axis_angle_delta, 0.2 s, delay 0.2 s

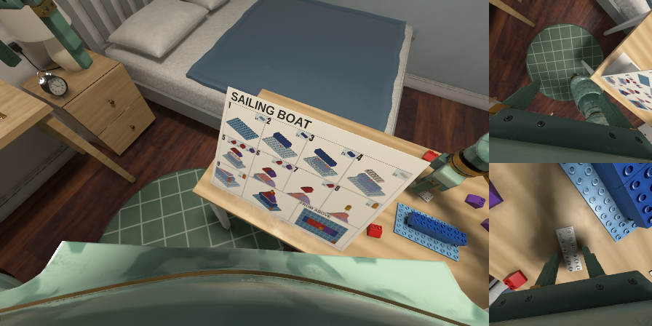R 384 -526 27, -1 0 -100, -60 80 1, 45. L 420 328 380, 0 -1 -100, 0 -100 1, 110. Base. Camera 153 3 564, 46 2 -89, 5 -100 0

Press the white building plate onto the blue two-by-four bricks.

right position: 0.0 0.0 -1.5; rotation: 0.13 -0.82 0.56 0.6; gripper: 0.5
left position: 0.0 0.0 0.0; rotation: -0.85 -0.53 -0.07 0.1
base: 0.0 0.0 0.0
